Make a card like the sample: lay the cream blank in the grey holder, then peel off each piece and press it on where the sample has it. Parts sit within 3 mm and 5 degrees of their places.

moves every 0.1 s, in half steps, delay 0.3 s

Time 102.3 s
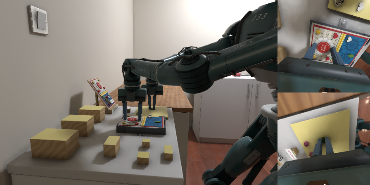C511 R521568487499600500599501487012e579498533 L497563433499600500599501487050e539510372

R485466417 L516452427e491494416
R480478386 L522454398e497496389
R476482370 L526456383500500498500e506496380
R478484368 L530456381e514492383
R478484368 L530456381e518472380
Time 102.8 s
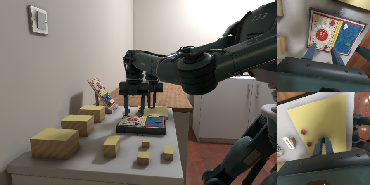C511 R520563474500600500599500487012e574498529 L500554422499600500599501487050e538509361

R478484370 L528456381e524454382
R478486372 L528458383e533448387
R482492381 L528464391
R486502411 L521482418
R491510447 L513498448
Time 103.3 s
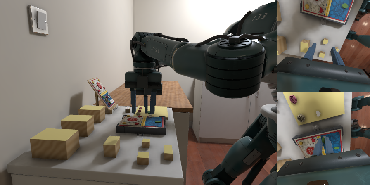C511 R514558439500600500599500487012e556499505 L508543391499600500599501487050e542503329

R495510476 L507504475
R499506490 L500502488
L499502496
hold
hold
